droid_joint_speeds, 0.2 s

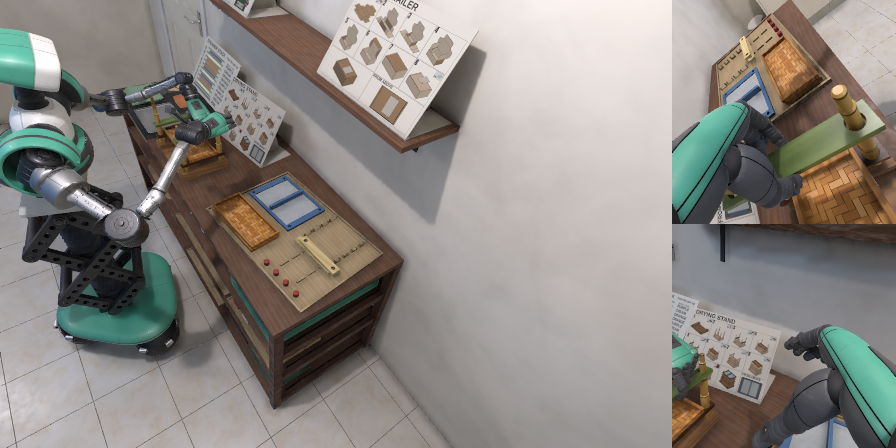R joints 64 51 -45 110 -100 47 -150, 530 -55 393, 11 64 -77, 84 36 41, 96, tips 15 -12 123, 21 106 124, 4 106 125, -13 107 122, -28 104 102. L joints 43 40 -21 96 79 -92 -42, 494 200 214, -3 -1 -100, -31 95 0, 19, tips 15 -23 124, 15 -69 125, 7 -45 63, -10 -43 55, -22 -42 51. Torso joints 299. Base. Camera 374 -1277 1191, 36 59 -72, 91 -40 12

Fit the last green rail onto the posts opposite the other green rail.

[0.00, 0.00, 0.00, 0.01, -0.01, 0.00, 0.01, 0.00, 0.000, 0.000, 0.000, 0.000, 0.000, 0.000, 0.000, 0.000, 0.000, 0.000, 0.000, 0.000, 0.000, 0.000, 0.000, -0.21, -0.01, -0.04, -0.08, -0.09, 0.21, -0.19, 0.96, 0.000, 0.000, 0.000, 0.000, 0.000, 0.000, 0.000, 0.000, 0.000, 0.000, 0.000, 0.000, 0.000, 0.000, 0.000, 0.000, 0.000, 0.000, 0.00]
